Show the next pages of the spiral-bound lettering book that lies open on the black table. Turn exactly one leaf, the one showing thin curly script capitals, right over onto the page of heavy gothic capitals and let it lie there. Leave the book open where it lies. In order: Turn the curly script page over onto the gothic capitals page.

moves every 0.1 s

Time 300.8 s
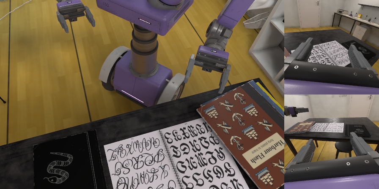C556 R443641421548507413413488451094e398565485 L547633348465507407406500535094e582556413

hold
R500502500 L500502500
R500508500e500508500 L500508500e500508500
R500516500e500516500 L500516500e500516501
R500523500e500523500 L500523500e500523499
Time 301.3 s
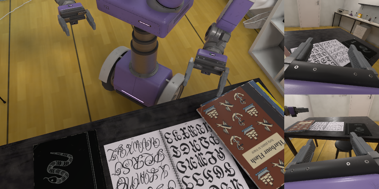C556 R443646421548507413413488451094e398569485 L547638348465507407406500535094e583560413

R500527500e498527498 L500527500e501527497
R500526500e498526498 L500526500e501526498
R500522500e500522500 L500521500e500521500
R500520500e500520501 L500520500e500520501
R500520500e500520501 L500520500e500521501
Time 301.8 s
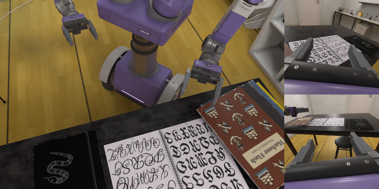C556 R443659421548507413413488451094e397582485 L547651348465507407406500535094e583573412

R500520500e500520500 L500521500e500521500
R500520500e500520500 L500520500e500520500
R500518500e501517501 L500517500e499517502
R500511500e503511502 L500511500e497511504
R500503500
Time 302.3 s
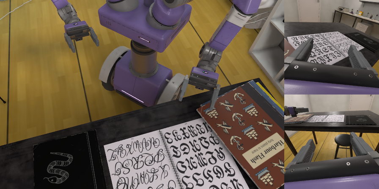C556 R443667421548507413413488451094e398591485 L547659348465507407406500535094e583582413

L500500500
hold
hold
hold
R502501493502501500500 L497502499502500499500
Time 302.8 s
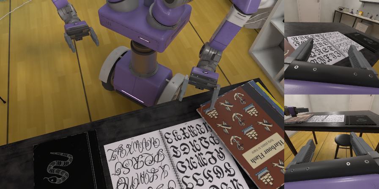C556 R443667421548507412413488452094e398591485 L547659348465507407406500535094e582582413

R504501484503502501500 L493504497505500499500
R507501472505504502500 L487507494508500498500
R509503464508506502500 L483509492511499497500
R511503457509507503500 L480512491513499496500
R511503454510507503500 L479513491514499496500
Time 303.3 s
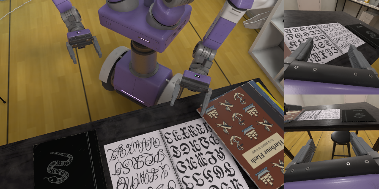C556 R448668403539520410410490458094e404587477 L538663344466526409406498534094e577578413

R512503452510508503500 L479514491515499496500
R512504452511508503500 L479514492515499496500
R512504453511508503500 L479514492515500496500
R511504454510508503500 L479515492515500496500
R510504458509507503500 L482514493513500497500e473493493
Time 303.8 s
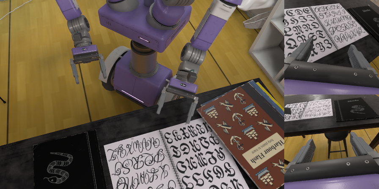C556 R454670377525538411405492470094e418583463 L527671340470552420406496533094e568574411

R509504463508506503500 L484513495511499497500e460490491
R508504464508506502500 L484512495511499497500e454490493
R509505460509507502500e546494475 L483513494512499497500e454493494
R511506456510507503500e569493470 L483513493513499496500e460497495
R513504453510507504500e576498472 L485511494511500496500e471499496
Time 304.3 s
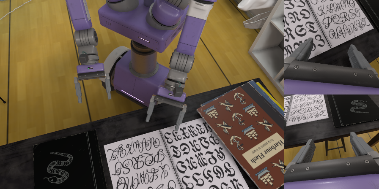C556 R460673355514554417402493479094e441581449 L519678336475570433405494530094e546570407

R512503453510508504500e566509476 L488510496509500497500e480502496
R511504453510509503500e552519479 L492508498506500498500e486502497
R511505454510508503500e539527480 L495506498504500499500e491502498
R511506456510507503500 L497506499
R509505458509507504500 L499508500
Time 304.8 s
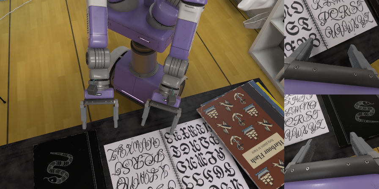C556 R467675331500569428401490491094e465592438 L515682335476576439405494530094e539571405

R507505464508506503500e505544482 L500508500
R506504471506505502500e500546484 L500508500e492504495
R503503479504504502500e500541488 L500506500e490503497
R501503487502503501500e500531492 L500508501
R499502493e501515497
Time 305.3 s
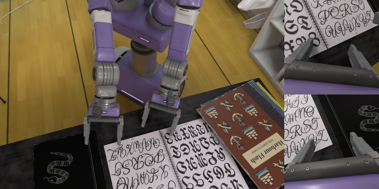C556 R469677319492575434401488497094e466613430 L516684335477575438405496530094e535573404

Re500504499
hold
hold
R500504498
R501508497
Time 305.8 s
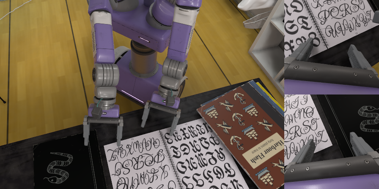C556 R469678319492575434401488497094e466615430 L516684335477575437405496530094e535573404

R501512496 L500508501e497504497
R501512496
R501511497
R501508498 Le499504496
R500508499e497508498
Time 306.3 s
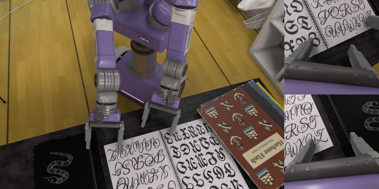C556 R470683318492575434401488497094e467621429 L516684335478575437405496530094e532573404

R500506499e497507498
R500506499e498505499
R501507500501500501500
R503507501
R506507502
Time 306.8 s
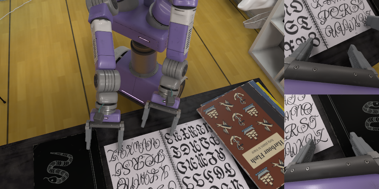C556 R470683318493574433401488498093e466622429 L516684335478574437405496530094e532573404

R510507503
R513507504
R516507505 L497508502
R515507505
R512507504
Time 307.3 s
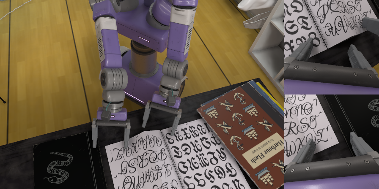C556 R475683319492574433401488498093e468619429 L516684335478575437404497529094e531573404

R509507503
R507507502
R506507502
hold
hold
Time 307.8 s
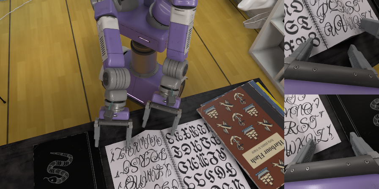C556 R477683320492574433401488498093e469618429 L516684335479575437404497529094e531573404

hold
hold
hold
hold
hold
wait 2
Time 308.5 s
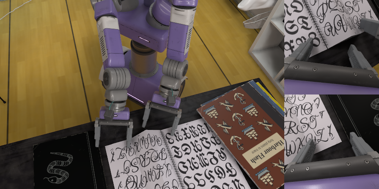C556 R477683320493574433401488498093e469618429 L516684335478575437404497529094e531573404

R501507500 L496508501502501502500
L496505498501505499500
L497502493500509496500e499502498
L498500486500508497500
L502499482500504498500
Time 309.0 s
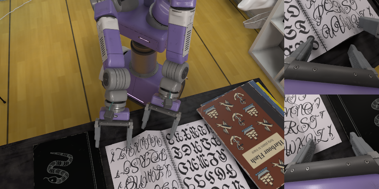C556 R477683319493574433401489498093e469618429 L516684332477576439407502537094e530574403

L503499483
R501506502 L502500486
R500502502 L501500492
R499497502 L501499497
R496493506 L502497500
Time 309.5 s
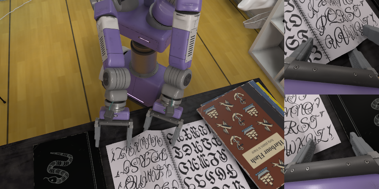C556 R477682320493575434401488498094e469617430 L517684326477576439408503538094e533576401

R494490512 L503496501
R489489519 L504494502
R486487524 L506493502
R484484527 L507492502
R483480528 L508492503
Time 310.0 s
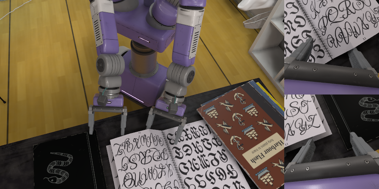C556 R471676330492575434401487497094e466598435 L519681327477576439408503538094e536573403

R483478527 L510491504
R485476525 L513491504
R488477520 L516491505
R491480515 L518493506
R493486510 L519497506
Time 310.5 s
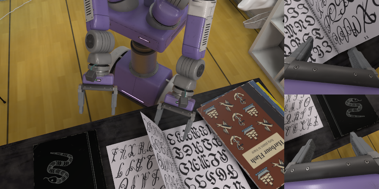C556 R464664342492575434401487497094e461581444 L527676330477576439408503538094e544570407

R496491506 L520500506
L519502505
L516503506
R500501500 L512503509501499500500
L509501513501497499500
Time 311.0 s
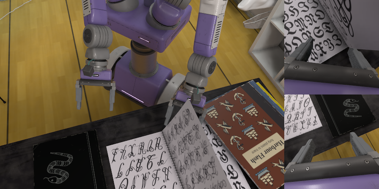C556 R463661344492575434401487497094e460579446 L536677333477576439407503538094e549569409

L504499519502495499500
L499499523504493499500
L494496525505491498500
L491492524506491498500
L490487521505491499500
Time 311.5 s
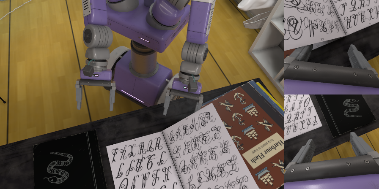C556 R463661344492575434401487497094e460579446 L535675345487581442403503525094e543562416

L491483517505492499500
L490479513504494499500
L491478509502496500500
L493482506501498500500
L496487503
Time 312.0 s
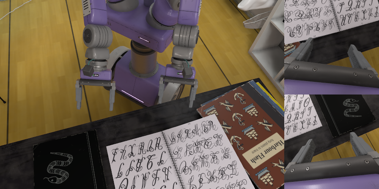C556 R463661344492575434401487497094e460579446 L530665352493584446401502516094e538555428

L498493501
L499498500
hold
hold
hold
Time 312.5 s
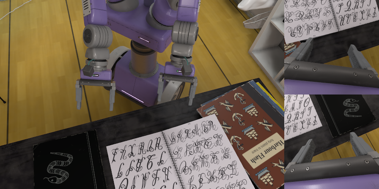C556 R463661344492575434401487497094e460579446 L530663352493584446401502516094e538554430

hold
hold
hold
hold
hold
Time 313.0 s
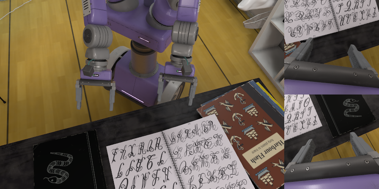C556 R463661344492575434401487497094e460579446 L530663352493584446401502516094e538555430

done
